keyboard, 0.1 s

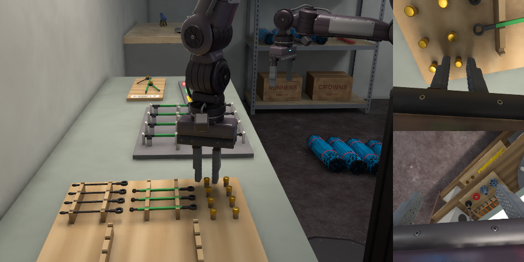R 295 331 1404, 0 100 0, -63 0 -78, 110. L 20 373 747, 0 100 0, -97 0 23, 24. Base. Camera 412, 0 35 94, 100 0 0

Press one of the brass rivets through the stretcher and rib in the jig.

L> x24
